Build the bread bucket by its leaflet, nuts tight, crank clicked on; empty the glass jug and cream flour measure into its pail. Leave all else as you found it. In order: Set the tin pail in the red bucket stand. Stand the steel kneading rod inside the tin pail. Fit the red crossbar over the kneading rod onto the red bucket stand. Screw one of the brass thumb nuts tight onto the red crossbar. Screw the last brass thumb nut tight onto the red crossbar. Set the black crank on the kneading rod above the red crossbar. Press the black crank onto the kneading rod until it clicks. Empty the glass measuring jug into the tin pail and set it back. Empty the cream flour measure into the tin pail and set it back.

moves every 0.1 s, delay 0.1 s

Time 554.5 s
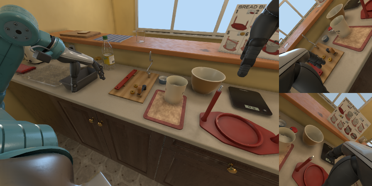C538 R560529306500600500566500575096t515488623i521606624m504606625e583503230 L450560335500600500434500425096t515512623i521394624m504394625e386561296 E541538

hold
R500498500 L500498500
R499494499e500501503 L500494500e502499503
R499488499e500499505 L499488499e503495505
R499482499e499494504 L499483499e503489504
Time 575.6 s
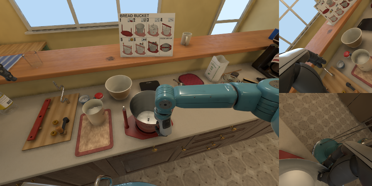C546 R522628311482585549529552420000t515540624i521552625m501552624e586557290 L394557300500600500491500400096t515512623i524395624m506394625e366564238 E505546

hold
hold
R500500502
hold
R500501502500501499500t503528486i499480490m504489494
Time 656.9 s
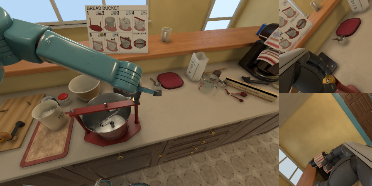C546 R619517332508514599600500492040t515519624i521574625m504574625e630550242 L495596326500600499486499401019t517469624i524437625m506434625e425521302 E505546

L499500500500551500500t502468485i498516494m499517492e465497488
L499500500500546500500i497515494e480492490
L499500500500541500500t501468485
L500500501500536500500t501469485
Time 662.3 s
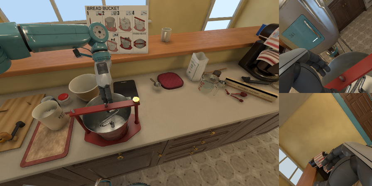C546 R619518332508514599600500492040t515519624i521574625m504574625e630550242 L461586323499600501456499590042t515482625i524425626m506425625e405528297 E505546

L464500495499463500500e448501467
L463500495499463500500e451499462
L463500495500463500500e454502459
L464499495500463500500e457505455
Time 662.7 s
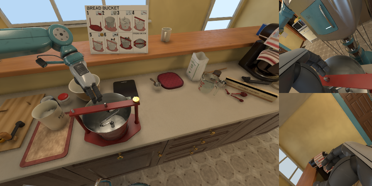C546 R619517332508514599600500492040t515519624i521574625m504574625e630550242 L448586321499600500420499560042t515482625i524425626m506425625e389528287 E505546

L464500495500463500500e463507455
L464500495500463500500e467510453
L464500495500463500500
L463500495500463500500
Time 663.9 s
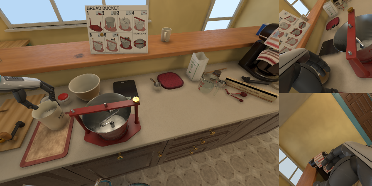C546 R619517332508514599600500492040t515519624i521574625m504574625e630550242 L401588315500600500444500417042t515482625i524425626m506425625e363549231 E505546

L450529493499465500500e505516469
L453531493499469500500e506514477
L459527494500474501500
L470520496500481501500
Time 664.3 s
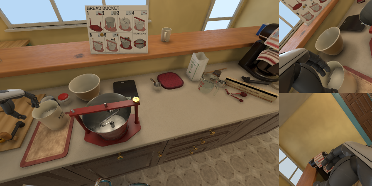C546 R619517332508514599600500492040t515519624i521574625m504574625e630550242 L381599312501600499489499401042t515482625i524425626m506425625e365557219 E505546

L480514497500487501500
L490508499
L496503500500498500500
L500500500
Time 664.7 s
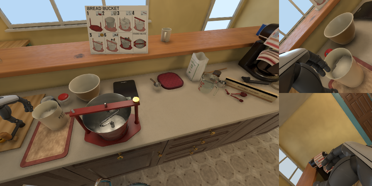C546 R619518333508514599600500492040t515519624i521574625m504574625e630550242 L374604311500600499505499400042t515482625i524425626m506425625e366558215 E505546

hold
hold
B499504500
B496513500
B493526500
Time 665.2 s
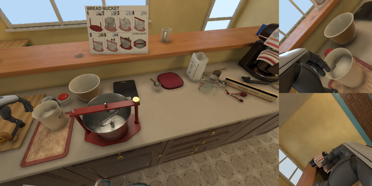C546 R619518333508514599600500492040t515519624i521574625m504574625e628550242 L374604311500600499506499400042t515482625i524425626m506425625e364558215 E505546

B490539500
B487549500
B484556500
B484559500
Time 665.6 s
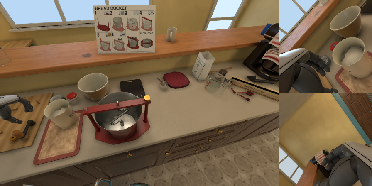C546 R619518333508514599600500492040t515519624i521574625m504574625e627550241 L374604311500600499505499400042t515482625i524425626m506425625e362558214 E505546

B484557500
B486552500
B488544500
B491534499
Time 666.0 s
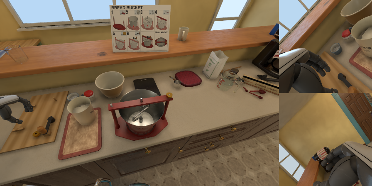C546 R619517332508514599600500492040t515519624i521574625m504574625e628550242 L374605311501600499505499400042t515482625i524425626m506425625e364558215 E505546

B494521500
hold
hold
hold
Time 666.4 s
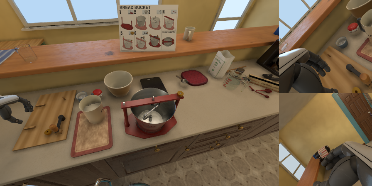C546 R619517332509514599600500491040t515519624i521574625m504574625e631550242 L374605311501600500505499400042t515482625i524425626m506425625e367558216 E505546

hold
hold
hold
hold
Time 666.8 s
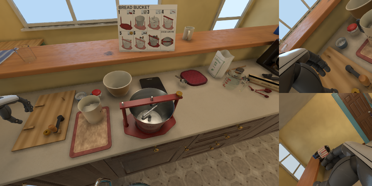C546 R619518333508514599600500492040t515519624i521574625m504574625e630550242 L374604311501600499505499400042t515482625i524425626m506425625e366558215 E505546

L501501500t500499500i500502500m500501500
L501509500t500496500
L501519499t500492499i500504499m500503499
L501527499t500499500i500501500m500501500
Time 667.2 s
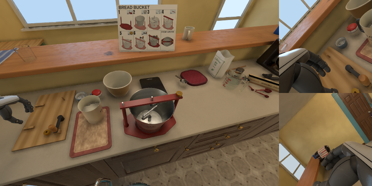C546 R619518333508514599600500492040t515519624i521574625m504574625e630550242 L374606311501600500505500400040t515481625i524426626m506426625e366558215 E505546

L502532499
L502535499i500499500
L502535499e496489508
L503534499501500501500e495485513
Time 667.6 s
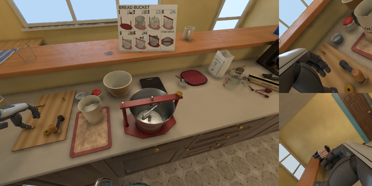C546 R619518333508514599600500492040t515519624i521574625m504574625e630550242 L375618311501600499506499400037t515479624i524427626m506427625e365558216 E505546

L503534499e495485515
L502529499e496488516
L501524499e497491516
L500521500e498494516
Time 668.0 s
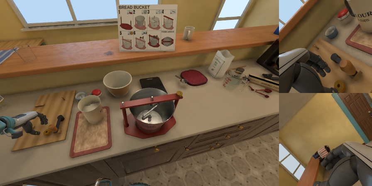C546 R619518332508514599600500492040t515519624i521574625m504574625e630550242 L376632310500600500506500400038t515480625i524427625m506426625e363551223 E505546

L500520500e499496518
L500518500e499496516
L500515500e499495515
L500510500e500498509
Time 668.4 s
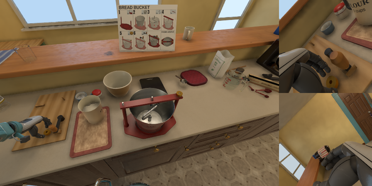C546 R619518333508514599600500492040t515519624i521574625m504574625e630550242 L376641310500600500505500400038t515480625i524427625m506427625e363550229 E505546

hold
hold
Lt500496500i500502500m500503500
Lt500491500i500508500m500508500
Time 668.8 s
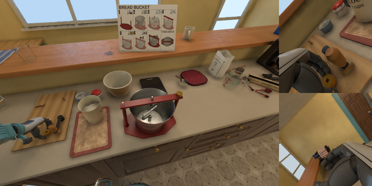C546 R619518333508514599600500492040t515519624i521574625m504574625e630550242 L376643310500600500506500400038t515480625i524427625m506427625e363549232 E505546

Lt500487500i500511500m500512500
Lt500497500i500503500m500503500
Lt501493498i499502499m500503498
Lt501484494i499505498m500507496
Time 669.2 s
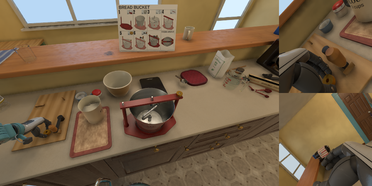C546 R619518333508514599600500492040t515519624i521574625m504574625e630550242 L376643310500600500506500400023t515472625i524435625m506434626e363549232 E505546

Lt502475491i498511497m500512495
Li499511497
Lt501481494i499510497
Lt500486496i499507498m500510497
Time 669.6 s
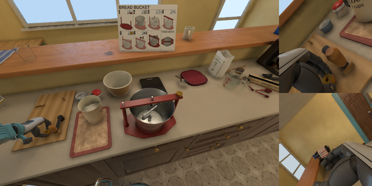C546 R619518332508514599600500492040t515519624i521574625m504574625e630550242 L376643310500600500506500400020t516469624i524436625m506433625e363549232 E505546

hold
Lt501485495
Li499506498
hold
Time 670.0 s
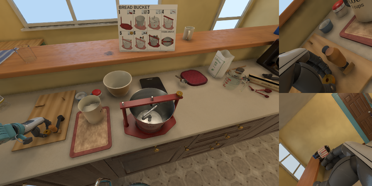C546 R619518332508514599600500492040t515519624i521574625m504574625e630550242 L376643310500600500506500400020t516470624i524436625m507434625e363549232 E505546

L500495500
L500486500
L502475500500499500500e499493487
L505464501500497500500e499490485
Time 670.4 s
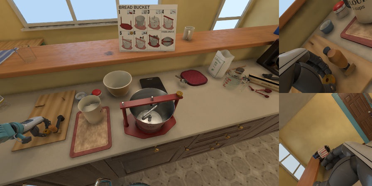C546 R619518332508514599600500492040t515519624i521574625m504574625e630550242 L376640310500600500506500400020t516470624i524436625m507434625e363549230 E505546

L509454501500495499500t501482494i499507498m499510496e500492480
L512444501500493500500t501479493i499509497m499512495e501496478
L513437501500493500500t501477492i499510497m499513495e502499481
L513435502500493500500
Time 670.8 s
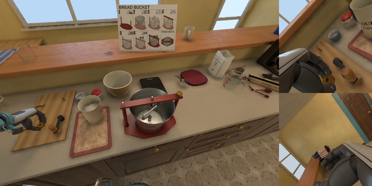C546 R619518332508514599600500492040t515519624i521574625m504574625e630550242 L379622311500600500512500401020t516470624i524436625m506434625e363545222 E505546

L516437503499492499500
L521440505499491499500
L530451514500492500500
L539467525500493500500
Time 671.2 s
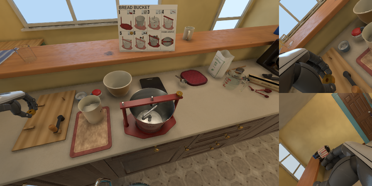C546 R619518333508514599600500492040t515519624i521574625m504574625e630550242 L386596312501600500524500403020t516470624i524436624m506434625e363545220 E505546

L550481532500493500500
L560492533500494500500
L569497527500494500500
L575499519500495500500e529488582
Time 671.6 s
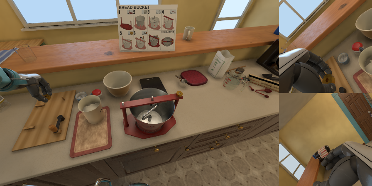C546 R619518333509514599600500491040t515519624i521574625m504574625e630550242 L410586324500600500534500406020t516470624i524436624m506434625e366541254 E505546

L578499509500495500500e539485578
L578499500500495500500e547483572
L574499490500495500500e553486563
L568498483500495500500e556489554
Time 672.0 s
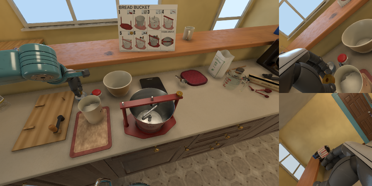C546 R619518332509514599600500491040t515519624i521574625m504574625e630550242 L441586327500600500541500409020t516470624i524436624m506434625e385534284 E505546

Re500500500 L563499482500495499500e560487545
L561499487500495499500e565478536
Re500500500 L556500495500495499500e563471526
L549500500500496500500e557472516
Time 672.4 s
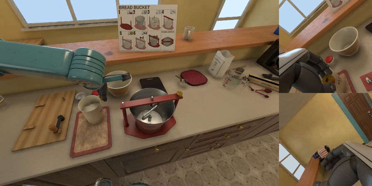C546 R619518333509514599600500491040t515519624i521574625m504574625e630550242 L468586321500600500548500412020t516470624i524436624m506434625e411527299 E505546

L535505503500497500500e541483509
L519510503e524495505
L507512501
hold
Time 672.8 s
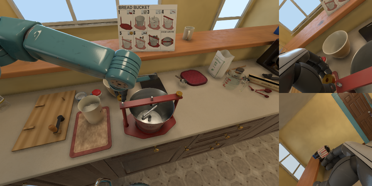C546 R619518333508514599600500491040t515519624i521574625m504574625e630550242 L480589322500600500551500414020t516470624i524436624m506434625e423523302 E505546

hold
L500500500
hold
hold
L500503501
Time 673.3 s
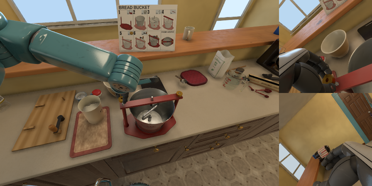C546 R619518333508514599600500492040t515519624i521574625m504574625e630550242 L480590322500600500551500414020t516470624i524436624m506434625e423523302 E505546

L500506501
L501508501
L501508501
L500507500500499500500
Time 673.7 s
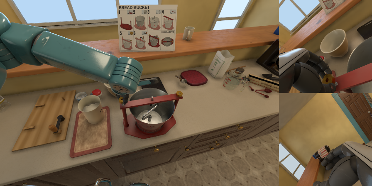C546 R619518333508514599600500492040t515519624i521574625m504574625e630550242 L481592322500600500551500414020t516470624i524436624m506434625e424525303 E505546

L500506500
hold
L500501500
hold
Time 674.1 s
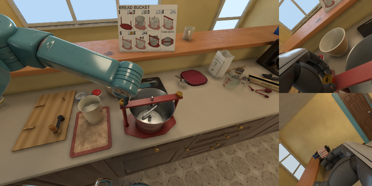C546 R619518333508514599600500492040t515519624i521574625m504574625e630550242 L481594322500600500552500414020t516470624i524436624m506434625e424526303 E505546

hold
L500503500
L500506500500504500500
L500505500500522500500
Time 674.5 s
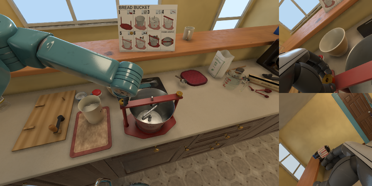C546 R619518333508514599600500492040t515519624i521574625m504574625e630550242 L481595322500600500551500414020t516470624i524436624m506434625e424527303 E505546

L499502499499542500500e463496489
L499500499500553499500
L499500499500556499500e449499478
L499500499500556500500
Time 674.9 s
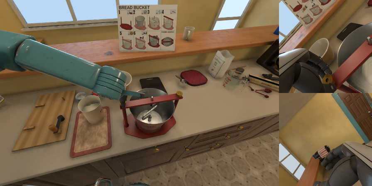C546 R619518333508514599600500492040t515519624i521574625m504574625e630550242 L480596322500600500504500400019t516470624i524437624m506434625e411526299 E505546

L499500499500555500500
L499500499499548500500e475493482
L499500500499541499500
L500500500499536499500e497489494
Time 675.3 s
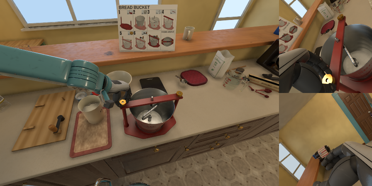C546 R619518333508514599600500492040t515519624i521574625m504574625e630550242 L480596321499600500434499425019t516470624i524437624m506434625e396525291 E505546

L500500500500534499500e498499498
L500500501500533500500e496516502
L500500501500533500500e495534505
L500500501500537500500e500543508
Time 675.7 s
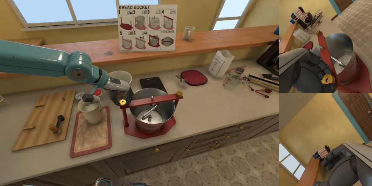C546 R619518333508514599600500492040t515519624i521574625m504574625e630550242 L480596322500600499404499471019t516470624i524437624m506434625e393529290 E505546

L500500501500544500500
L500500501500550500500
L501500501500554500500
L501500501500555500500
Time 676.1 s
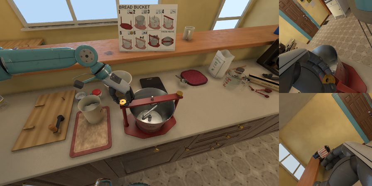C546 R619517332508514599600500492040t515519624i521574625m504574625e630550242 L479596322500600500403500525019t516470624i524437624m506435625e397539294 E505546

L501499501500556500500e548505522
L501499501500557501500
L502499501500557501500t499477492m500512495e553493515
L502499501501556501500
